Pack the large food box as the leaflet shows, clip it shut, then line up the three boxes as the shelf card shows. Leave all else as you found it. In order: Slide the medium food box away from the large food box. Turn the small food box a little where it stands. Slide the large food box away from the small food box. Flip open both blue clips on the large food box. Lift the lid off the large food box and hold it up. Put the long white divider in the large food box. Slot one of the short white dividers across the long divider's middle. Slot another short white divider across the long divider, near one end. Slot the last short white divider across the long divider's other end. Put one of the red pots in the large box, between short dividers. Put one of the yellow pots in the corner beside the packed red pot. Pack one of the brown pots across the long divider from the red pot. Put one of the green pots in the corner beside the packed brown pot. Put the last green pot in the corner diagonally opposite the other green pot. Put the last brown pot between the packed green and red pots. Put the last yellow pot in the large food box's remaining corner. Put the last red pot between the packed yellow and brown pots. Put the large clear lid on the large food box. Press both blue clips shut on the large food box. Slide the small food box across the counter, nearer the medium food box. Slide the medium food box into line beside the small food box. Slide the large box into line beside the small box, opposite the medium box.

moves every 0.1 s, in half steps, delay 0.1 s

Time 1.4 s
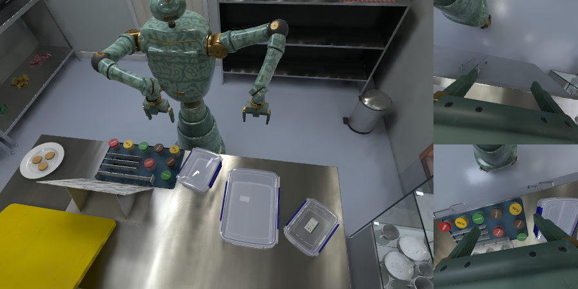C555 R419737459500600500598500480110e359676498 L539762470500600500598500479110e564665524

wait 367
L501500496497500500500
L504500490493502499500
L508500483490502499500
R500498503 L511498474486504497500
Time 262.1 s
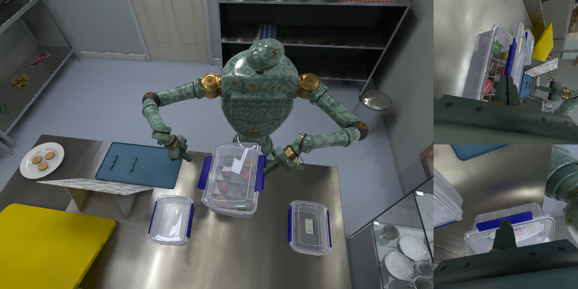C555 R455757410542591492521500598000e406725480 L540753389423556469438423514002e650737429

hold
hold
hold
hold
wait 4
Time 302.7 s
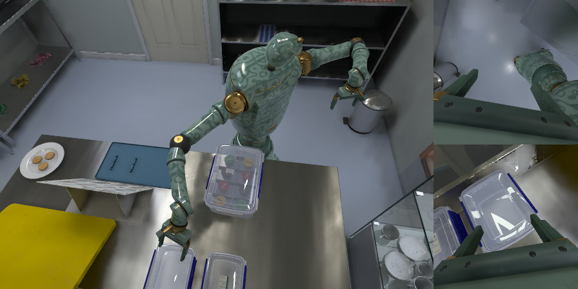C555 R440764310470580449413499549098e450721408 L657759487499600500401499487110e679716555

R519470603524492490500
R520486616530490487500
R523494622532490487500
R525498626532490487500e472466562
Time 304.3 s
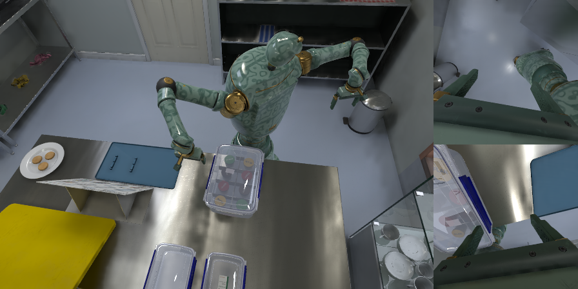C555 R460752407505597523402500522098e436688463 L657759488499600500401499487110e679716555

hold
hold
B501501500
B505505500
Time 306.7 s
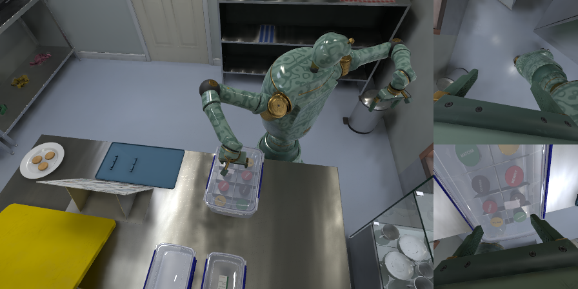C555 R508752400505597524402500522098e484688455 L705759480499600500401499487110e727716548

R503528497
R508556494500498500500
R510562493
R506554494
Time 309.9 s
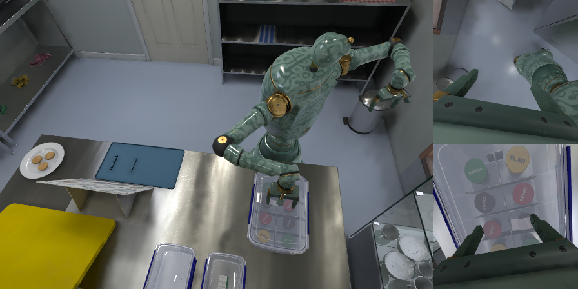C555 R558771355496598482402499519097e496719402 L704759481499600500401499487110e727716548

R534514429486498500500
R528514426486500500500
R521516425486500500500
R514516424486498500500
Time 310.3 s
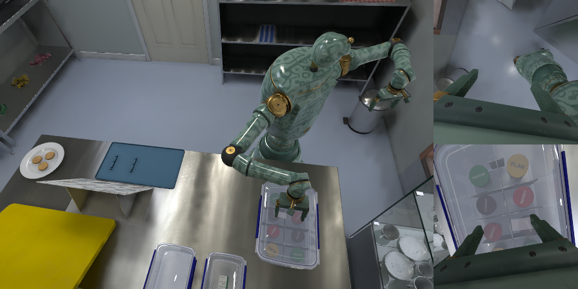C555 R564771340494596471402500518097e505726394 L705759481499600500401499487110e727716548

R508516424487498501500
R505516424487500501500
R500516429487500501500e521508487
R495516436490500501500e518506490
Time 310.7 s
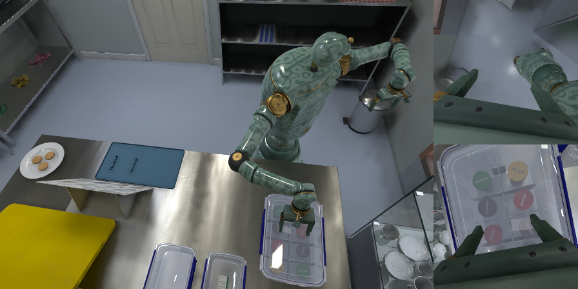C555 R566771325493592462401500517097e513731389 L705759481499600500401499487110e727716548

R490516442492502500500
R488518446494502500500
R487518451494500500500
R486518452
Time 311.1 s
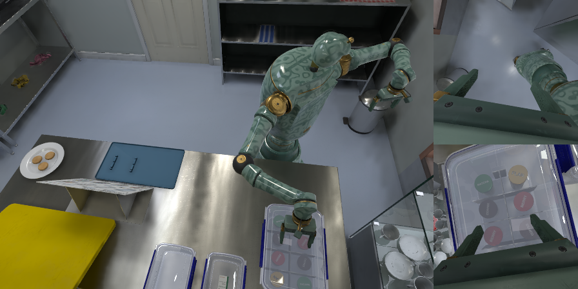C555 R565771314492590457401500517098e517732387 L705759481499600500401499487110e727716548

R484518451497502500500
R484518451494502500500
R483518452
R484518453497500500500
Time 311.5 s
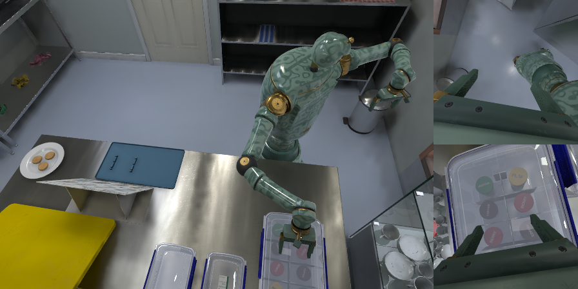C555 R562771304492588453401500517098e521733385 L705759481499600500401499487110e727716548

R484518453496500499500
R484518456496500499500
R490518470497502500500
R494518486
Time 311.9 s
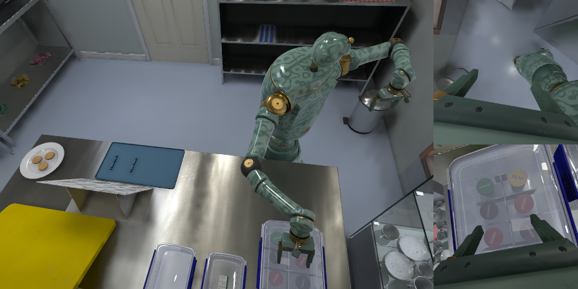C555 R560770296492586450401500516098e525734383 L705759481499600500401499487110e727716548

hold
hold
hold
hold
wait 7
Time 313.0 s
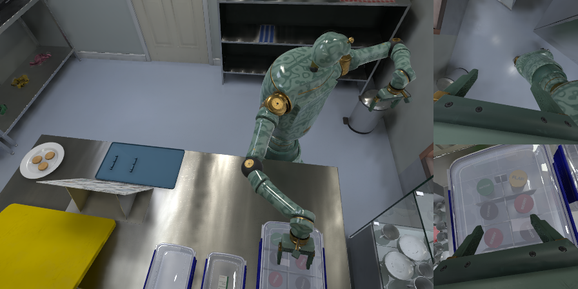C555 R560770295491586450401500516098e526734383 L705759481499600500401499487110e727716548

hold
hold
hold
hold
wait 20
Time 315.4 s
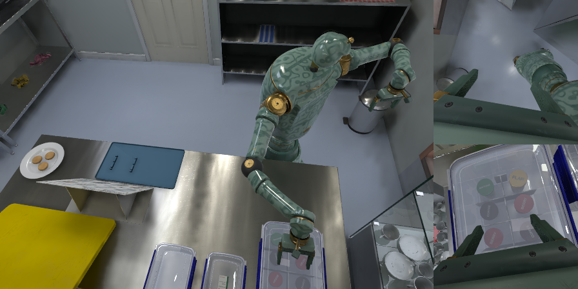C555 R560770295491586450401500516098e526734383 L705759481499600500401499487110e727716548

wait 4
R494520492
R494520486
R494520483
R494520483
R494522483
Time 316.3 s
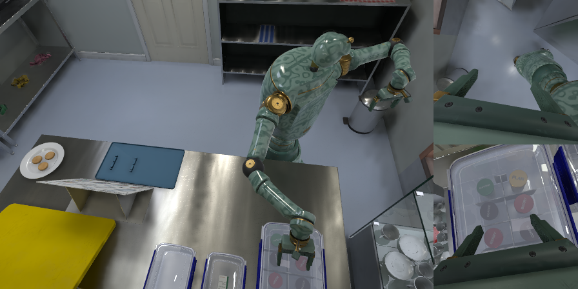C555 R559770294491586450401500516098e527734382 L705759481499600500401499487110e727716548

R493522482
R494520483
R494520483
R493522482
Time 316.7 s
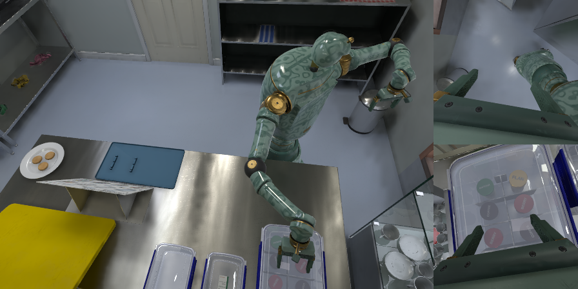C555 R559770292491586450401500516098e529734381 L705759481499600500401499487110e727716548

R494522483
R494522483
R494522483
R499504496500500500500
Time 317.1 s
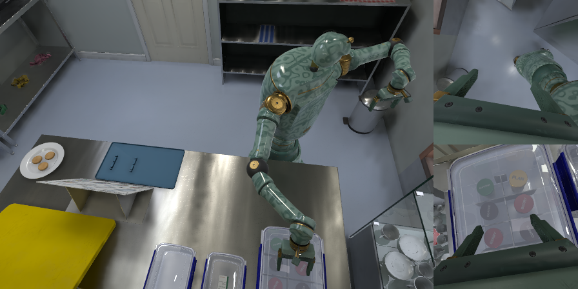C555 R559770290491586450401500516098e532734381 L705759481499600500401499487110e727716548

hold
hold
hold
hold
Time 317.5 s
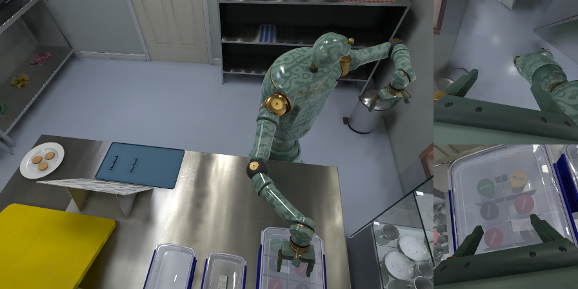C555 R559770289491586450401499516098e531733381 L704759480499600500401499487110e727716548

hold
hold
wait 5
R500480508
R502456521
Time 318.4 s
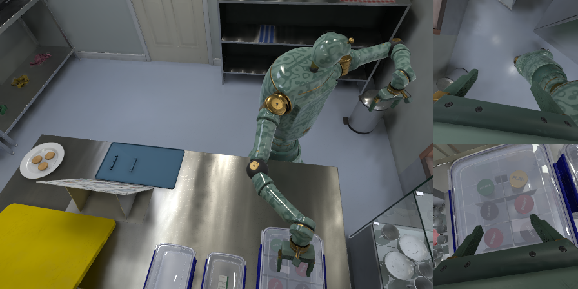C555 R559770289491586450401499516098e531733381 L704759480499600500401499487110e727716548

R502442547501500499500
R500442571503500500505
R496448583504500499500
R493458592504500499506
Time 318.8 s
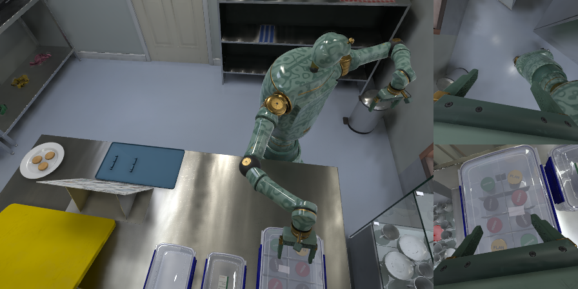C555 R559758301492586450401500516103e524730383 L704759480499600500401499487110e727716548

R492464596506500500500
R491466598507500499504
R489466596507500499500
R491468589507500499500
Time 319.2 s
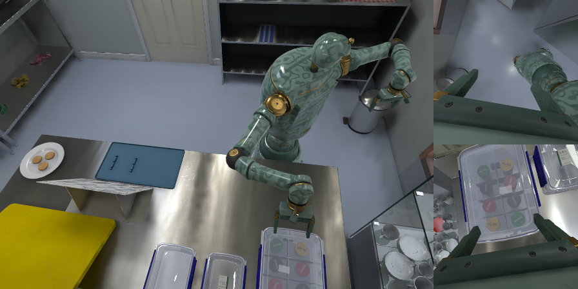C555 R558750322492587452401500516110e510725390 L705759480499600500401499487110e727716548

R495482557
hold
hold
hold
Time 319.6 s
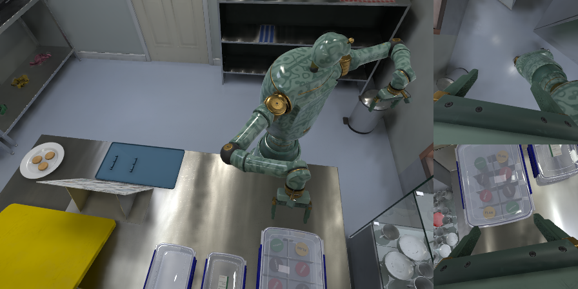C555 R558746332493588454401500516110e504722394 L704759480499600500401499487110e727716548

hold
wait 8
R499498501
hold
hold
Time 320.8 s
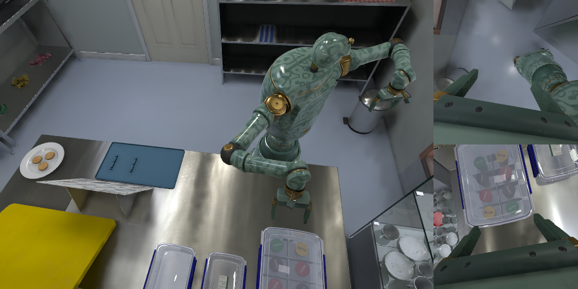C555 R557746332493589454401500516110e505722394 L704759480499600500401499487110e727716548

hold
hold
hold
hold
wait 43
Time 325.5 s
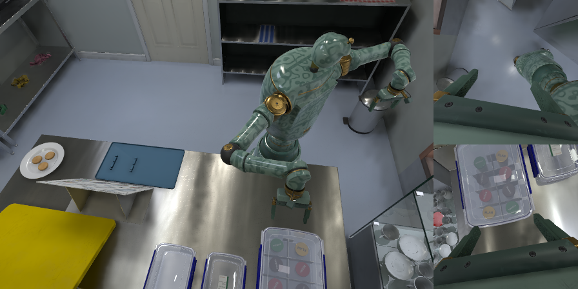C555 R557746332493589454401500516110e505722394 L704759480499600500401499487110e727716548

hold
hold
hold
hold
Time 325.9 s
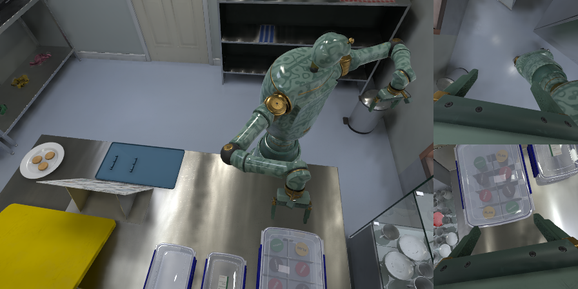C555 R557746332493589454401500516110e505722394 L704759480499600500401499487110e727716548

done
